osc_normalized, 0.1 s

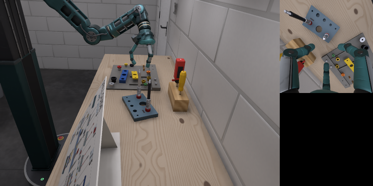R 569 -119 205, -3 -16 -99, -40 91 -13, 74, tips 0 -45 153, 39 23 152, -39 22 152. Base. Camera 499 -1008 547, 6 86 -51, 100 -4 4

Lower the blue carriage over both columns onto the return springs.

[-0.057, 0.142, -0.081, 0.020, -0.004, -0.001, 0.00, 0.000, 0.000, 0.000, 0.000, 0.000, 0.000, 0.000, 0.000, 0.000, 0.000, 0.000, 0.000]
